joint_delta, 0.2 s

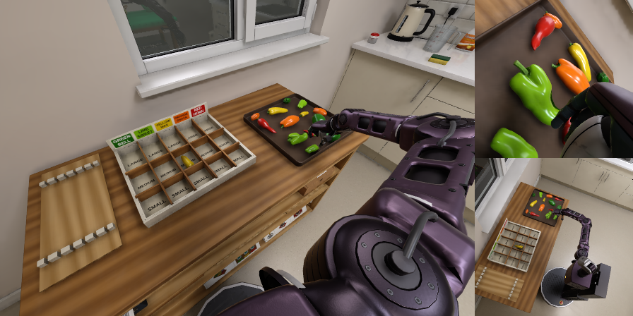R joints 89 91 -119 69 109 -24 -26, 386 -625 62, -2 -16 -99, 99 -12 0, 30, tips 12 10 104, 12 69 105, 5 37 62, -8 34 55, -18 33 50. Torso joints 682. Base. Head -34 49. Camera 114 -48 581, 54 -37 -75, -56 -83 0

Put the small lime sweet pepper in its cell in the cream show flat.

R499487501493477480524494t500506500i501494500m500500500r500500499l500500500 B500500500
